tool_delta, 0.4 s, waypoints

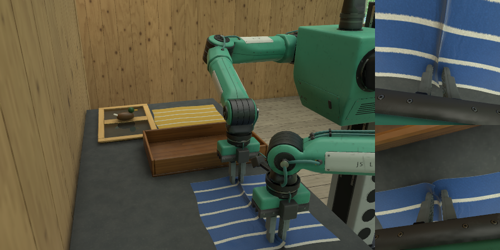R 136 509 803, 0 100 0, 98 0 21, 15. L 192 509 568, 0 100 0, 98 0 21, 17. Base. Camera 522, -1 39 92, 100 2 0

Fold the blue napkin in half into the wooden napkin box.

R499500503500500500489 L500500504500500500487 B500500500
